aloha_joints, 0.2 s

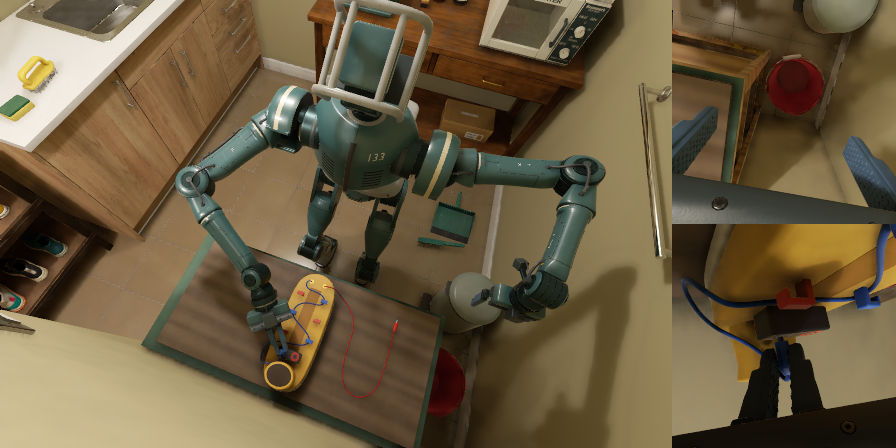R joints 80 32 -102 92 -152 22 -120, 604 -13 109, 65 59 -48, -67 74 0, 11. L joints 33 107 -35 111 -77 85 -169, 316 494 195, 0 0 -100, -1 100 0, 110. Torso joints 376. Base. Camera 636 130 1040, -42 -13 -90, -36 93 3
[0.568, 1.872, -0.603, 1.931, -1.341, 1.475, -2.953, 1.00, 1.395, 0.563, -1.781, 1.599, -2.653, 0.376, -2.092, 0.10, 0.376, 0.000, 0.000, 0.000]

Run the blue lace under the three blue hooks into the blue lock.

[0.564, 1.865, -0.595, 1.927, -1.344, 1.483, -2.951, 1.00, 1.395, 0.544, -1.810, 1.574, -2.626, 0.378, -2.100, 0.00, 0.376, 0.000, 0.000, 0.000]
